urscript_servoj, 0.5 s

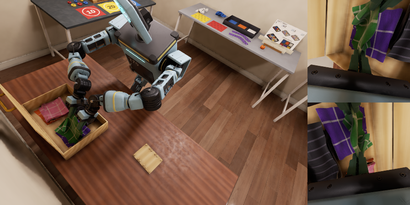R joints 102 19 -85 87 44 -72 -19, 646 -44 95, 58 8 -81, 81 1 59, 3. L joints 124 17 -117 85 60 -51 -6, 659 60 92, 59 -10 -81, -81 0 -59, 4. Torso joints 403. Base. Camera 868 588 1005, -57 -29 -76, -63 75 19
servoj([1.7861, 0.3303, -1.4837, 1.5131, 0.7639, -1.2609, -0.3351]) # right
rq_move(248) # right
servoj([2.1601, 0.2978, -2.0341, 1.4878, 1.0492, -0.8857, -0.0991]) # left
rq_move(246) # left
set_torso([0.403])
set_base([0.000, 0.000, 0.0000])

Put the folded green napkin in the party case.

servoj([1.7761, 0.3258, -1.4749, 1.4953, 0.8199, -1.2729, -0.3618]) # right
rq_move(245) # right
servoj([2.1535, 0.2985, -2.0275, 1.4862, 1.1254, -0.9029, -0.1488]) # left
rq_move(241) # left
set_base([0.000, 0.000, 0.0001])
